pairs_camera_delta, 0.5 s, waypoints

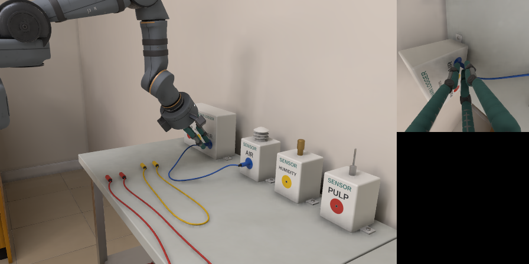R 13 33 1151, 41 57 71, 1 77 -64, 15. Base. Camera 403, 1 -96 -27

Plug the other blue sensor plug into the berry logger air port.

position x=+22 y=-6 z=+7 rotation rx=+1.5 ry=+1.9 rz=-1.5 grip=-14
